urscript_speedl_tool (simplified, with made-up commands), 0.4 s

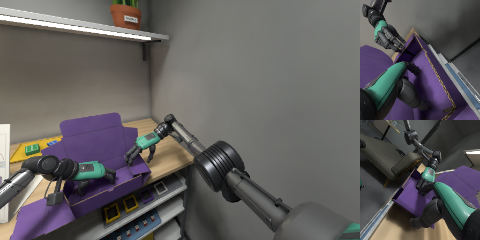R -150 417 457, -33 93 -15, -72 -35 -60, 74, tips 15 2 124, 23 91 126, 6 92 126, -9 41 66, -21 39 59. L -288 474 369, -11 98 19, -79 3 -61, 84, tips 14 4 124, 23 -95 126, 6 -96 125, -10 -40 67, -21 -39 59. Base. Head -26 17. Camera 491, 3 41 91, 100 -6 0

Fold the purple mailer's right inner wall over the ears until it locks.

right: speedl(in_tool([-0.005, 0.022, 0.013, -0.02, -0.04, 0.07]), a=5)
right: rq_move(87)
right: set_thumb([0.000, 0.028, 0.001])
right: set_index([-0.001, -0.010, 0.000])
right: set_middle([-0.004, 0.002, -0.001])
right: set_ring([-0.003, 0.000, -0.003])
right: set_little([-0.001, 0.000, -0.003])
left: speedl(in_tool([0.000, 0.000, 0.000, 0.00, 0.00, 0.00]), a=5)
left: rq_move(35)
left: set_thumb([0.001, -0.003, 0.002])
left: set_index([0.000, 0.000, 0.000])
left: set_middle([0.000, 0.000, 0.000])
left: set_ring([0.000, 0.000, 0.000])
left: set_little([0.000, 0.000, 0.000])
set_base([0.000, 0.000, 0.000])
set_head([0.00, 0.00])
